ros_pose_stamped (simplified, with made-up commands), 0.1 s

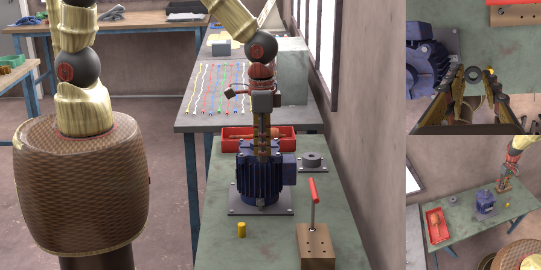R 492 -281 224, 0 0 -100, -26 -97 0, 30. Base. Camera 153 -1464 796, 14 91 -39, 98 -18 -5
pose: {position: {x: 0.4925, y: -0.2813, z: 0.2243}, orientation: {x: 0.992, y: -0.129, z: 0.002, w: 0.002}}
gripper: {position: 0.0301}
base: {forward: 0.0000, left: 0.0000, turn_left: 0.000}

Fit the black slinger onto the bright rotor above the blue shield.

pose: {position: {x: 0.5022, y: -0.2384, z: 0.2566}, orientation: {x: 0.992, y: -0.130, z: -0.001, w: -0.002}}
gripper: {position: 0.0009}
base: {forward: 0.0002, left: 0.0001, turn_left: 0.000}
